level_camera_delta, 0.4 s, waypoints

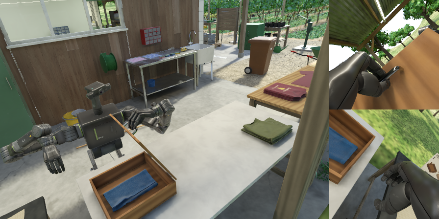R -632 729 797, 0 100 0, 59 0 -81, 45, tips 15 17 124, 21 77 125, 4 77 125, -13 77 122, -27 79 109. L -223 540 854, -63 64 -45, 59 76 26, 0, tips 15 -40 123, 17 -50 125, 4 -47 123, -13 -47 121, -28 -50 109. Base. Camera 982, -4 47 88, 100 9 0

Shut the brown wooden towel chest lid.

R500500500500500500501t500499500i500500500m500500499l500500500 L466519475508500488500t499478491i502512495m500501500r501501499l502502499 B500500500
